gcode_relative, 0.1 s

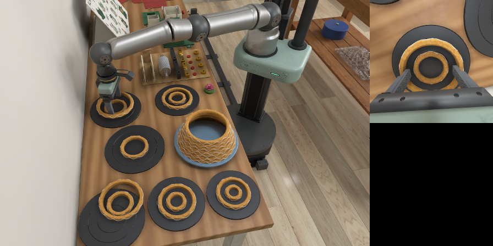R 681 -367 857, 0 0 -100, 92 40 0, 95. Camera 1236 255 1621, -58 -33 -75, -49 87 0

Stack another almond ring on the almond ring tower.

G91 G1 X0.2 Y16.6 Z11.7 A0.1 B0.1 C-3.1 S98.8
